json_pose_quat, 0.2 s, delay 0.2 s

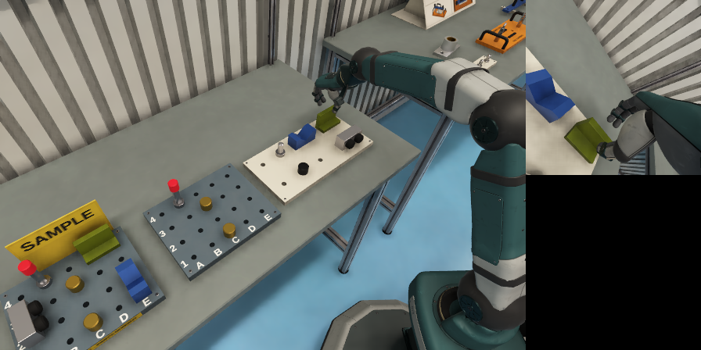R 283 -589 91, -19 -14 -97, 62 -79 0, 39, tips 15 20 124, 24 74 125, 7 74 125. Base. Camera 504 227 733, -2 -65 -76, -100 3 1
{"arm": {"position": [0.283, -0.589, 0.091], "rotation": [0.038, 0.938, 0.324, -0.113], "gripper": 0.039, "thumb": [0.015, 0.020, 0.124], "index": [0.024, 0.074, 0.125], "middle": [0.007, 0.074, 0.125]}, "base": [0.000, 0.000, 0.000]}

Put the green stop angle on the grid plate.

{"arm": {"position": [0.283, -0.590, 0.087], "rotation": [0.038, 0.938, 0.324, -0.112], "gripper": 0.037, "thumb": [0.015, 0.023, 0.124], "index": [0.024, 0.071, 0.125], "middle": [0.007, 0.071, 0.125]}}
